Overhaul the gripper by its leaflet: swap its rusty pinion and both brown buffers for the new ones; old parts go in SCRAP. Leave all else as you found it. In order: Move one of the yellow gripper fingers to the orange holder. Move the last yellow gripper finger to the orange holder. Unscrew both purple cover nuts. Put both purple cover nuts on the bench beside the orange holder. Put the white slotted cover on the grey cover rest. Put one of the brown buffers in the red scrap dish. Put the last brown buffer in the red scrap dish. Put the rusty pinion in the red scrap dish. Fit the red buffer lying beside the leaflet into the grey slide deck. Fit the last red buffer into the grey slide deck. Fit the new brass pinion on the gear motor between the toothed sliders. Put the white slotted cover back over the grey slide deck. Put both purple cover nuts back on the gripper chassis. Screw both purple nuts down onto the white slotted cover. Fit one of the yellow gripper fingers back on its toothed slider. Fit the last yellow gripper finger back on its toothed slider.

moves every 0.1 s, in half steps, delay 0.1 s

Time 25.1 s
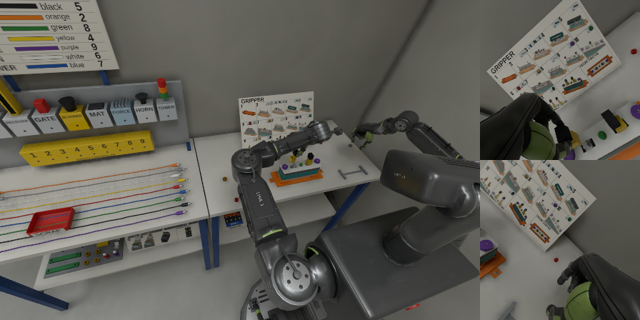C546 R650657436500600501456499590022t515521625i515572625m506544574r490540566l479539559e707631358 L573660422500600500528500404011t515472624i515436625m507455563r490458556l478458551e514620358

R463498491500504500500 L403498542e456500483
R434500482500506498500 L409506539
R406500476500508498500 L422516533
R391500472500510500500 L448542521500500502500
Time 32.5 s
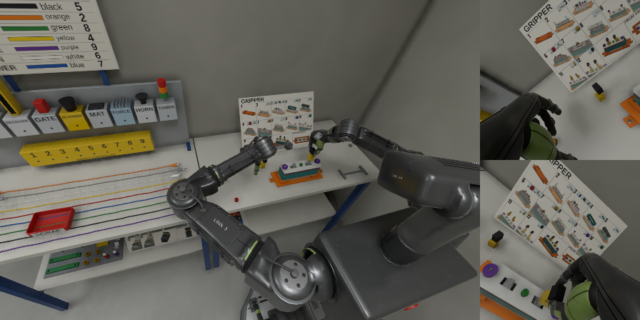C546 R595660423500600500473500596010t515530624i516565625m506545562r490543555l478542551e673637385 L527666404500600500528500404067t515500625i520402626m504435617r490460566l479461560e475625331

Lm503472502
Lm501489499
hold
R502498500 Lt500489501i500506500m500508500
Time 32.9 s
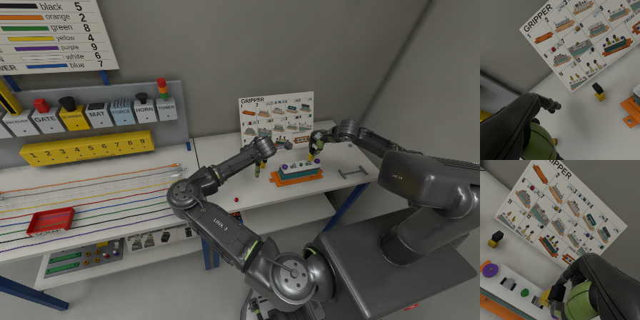C546 R595660423500600500473500596010t515530624i516565625m506545562r490543555l478542551e673637385 L527666404500600500528500404096t515512623i523397625m506395625r490460566l479461560e475625331

R507498507 L500498498500504500500t500482502i500511500m500512500
R515498522 L500498498502508500500m500512500
R530498547e515490494 L500498498502514500500t500487500i500510499m500512500
R545498567500500498500 L500498498500520500500t500489500i500512500m500512500
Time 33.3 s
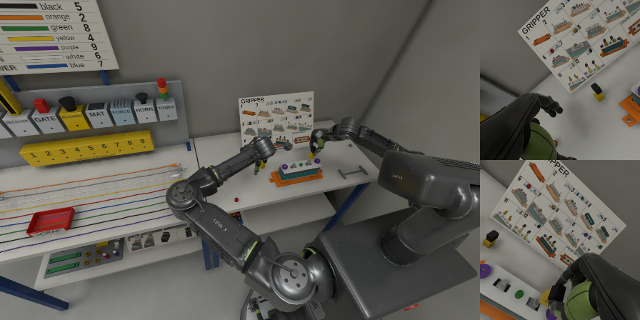C546 R597660427500600500473500596010t515530624i516565625m506545562r490543555l478542551e674637385 L527666404500600500524500403073t515495625i523408625m506406625r490460566l479461560e475625331

R555496583502500498500 L500498498500524500500t500488500i500513500m500512500
R558500587502500498500 L500498498500524500500t500488500i500513500m500512500
R555506581 L498498498500524500500t500490500i500512500m500512500
R547518567502500498500 L498498498500526500500t500491500i500511500m500512500
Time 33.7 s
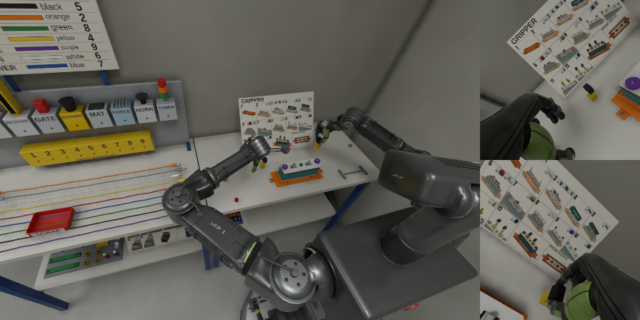C546 R609660445502600500473500596010t515530624i516565625m506545562r490543555l478542551e677635384 L527666404500600500507500400044t515482625i523423625m506422625r490460566l479461560e473626328

R530544543 L500498498500526498500t500499499i500501500m500502499r500500499l500500499
R513566520 L500498498500524498500t501493499i500504500m500504499r500500497l500500498e492496489
R505580507 L498498498500524500500t500500499i500501500m500501500r501500500l500499500
R502580500 L498496498500524500500t500495500i500504500m500504500r500500499l500499500
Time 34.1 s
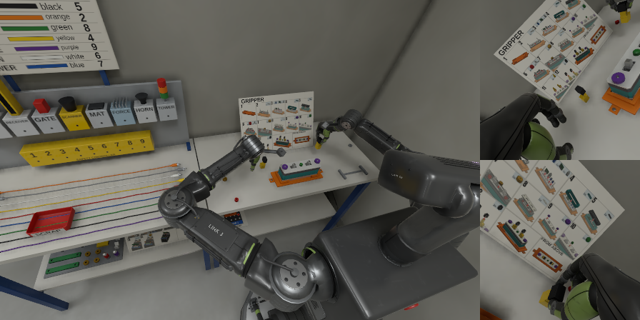C546 R614671454502600501473500596010t515530624i516565625m506545562r490543555l478542551e678639383 L527666404500600500487500401030t515475624i523430625m506429625r490460565l479461559e471626325

R500570498 L500498498500526500500t499500501i500501500m500502501r500500502l500500501
R498552498 L500498498500526500500t500498500i500502500m500501500r499500500
R499530496 L498498498500524500500t500501500i501500500r500500501
R501512496 L499498496502520500500
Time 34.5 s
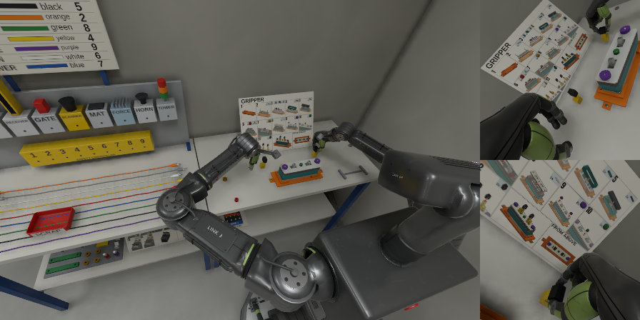C546 R614686454502600501473500596010t515530624i516565625m506545562r490543555l478542551e679645381 L527666404500600500469500405026t515473624i523433625m506432625r490460566l478461560e470626324

R500502498 L501498496502514500500i500499500
L500498498500508500500
hold
hold
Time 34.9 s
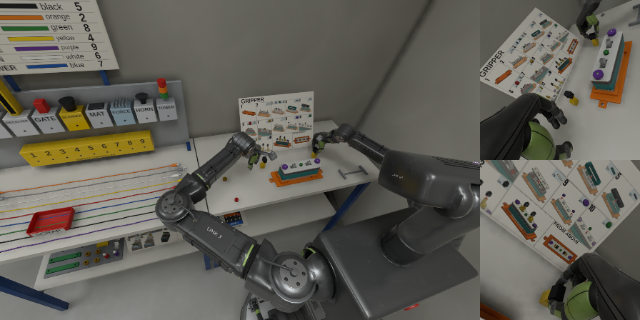C546 R614687454502600501473500596010t515530624i516565625m506545562r490543555l478542551e679646380 L527666404500600500460500408027t515474624i524432625m506432625r490460566l478461560e470627323

hold
R500498498
R500500498e500494502
R500504498
R500504498
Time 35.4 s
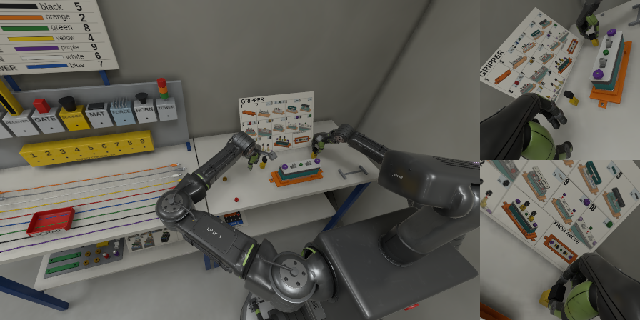C546 R614687454502600501473500596010t515530624i516565625m506545562r490543555l478542551e679646381 L527666404500600500460500408027t515474624i524432625m506432625r490460566l478461560e470627324

R500506498
R500506498
R500496498
hold
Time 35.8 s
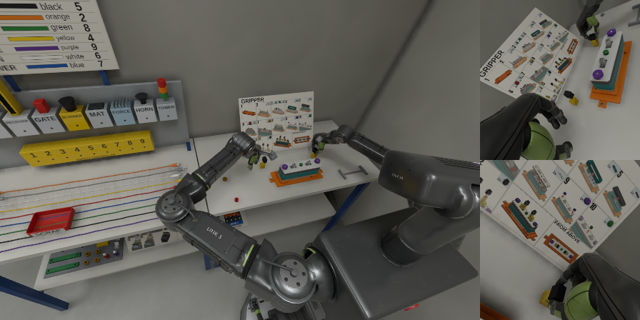C546 R614688454502600501473499596010t515530624i516565625m506545562r490543555l478542551e679646380 L527666404500600500460500408027t515474624i524432625m506432625r490460566l478461560e470627324

hold
hold
hold
hold
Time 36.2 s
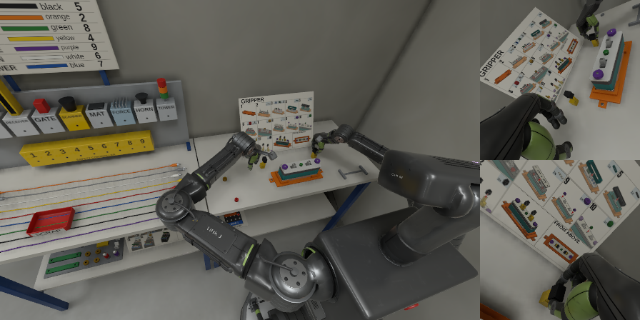C546 R614688454502600501473500596010t515530624i516565625m506545562r490543555l478542551e679646381 L527666404500600500460500408027t515474624i524432625m506432625r490460566l478461560e470627324

Rt501506499i500495499
Rt499500500i500499500
Rt500498500i500502500
Rt500496500i500504500
Rt500496500i500505500
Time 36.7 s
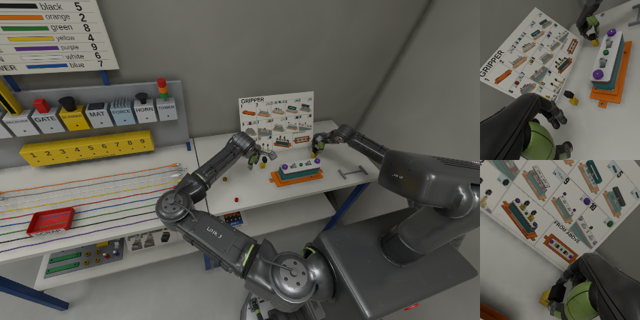C546 R614688454502600501473500596013t515528625i515567625m506545562r490543555l478542551e679646381 L527666404500600500460500408027t515474624i524432625m506432625r490460566l478461560e470627324

Rt500495500i500503500m500500501
Rm500499505r500499502l500499501
Ri500501500m500498507r500498506l501498505
Rm500498508r500498504l500498504
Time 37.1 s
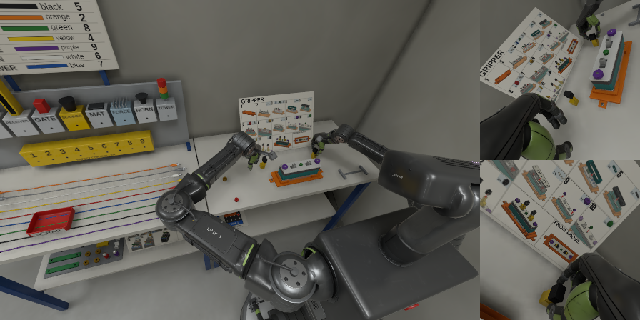C546 R614688454502600501473500596019t515523624i515570625m506544565r490543557l478541551e679646381 L527666404500600500460500408027t515474624i524432625m506432625r490460566l478461560e470627324

Rm500500506r500498506l501499506
Rm500501504r500499505
R501494496m500500502l501499504
R501486496m500500502l500500502
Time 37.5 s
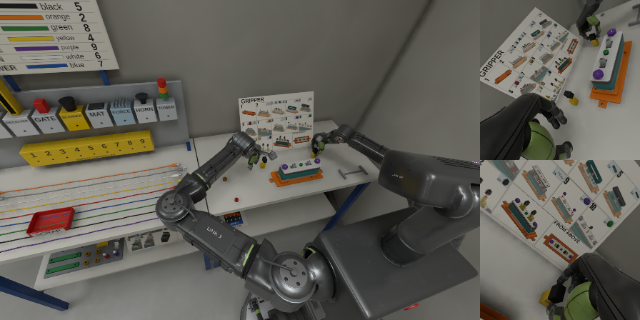C546 R614688454502600501473500596020t515522624i515571625m507543573r490540564l479540558e679646381 L527666404500600500460500408027t515474624i524432625m506432625r490460566l478461560e470627324

R498472498r500500502l500500501
R498460500
R498448498
R498452498
